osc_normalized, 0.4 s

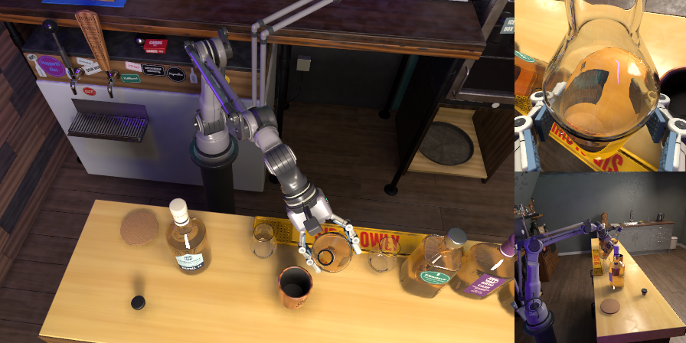R 613 -89 160, 70 9 -71, -32 -85 -42, 76. Camera 782 -432 928, -46 37 -81, 62 79 1

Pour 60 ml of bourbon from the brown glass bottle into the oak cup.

[-0.142, 0.141, -0.112, 0.412, 0.147, -0.123, -0.25]
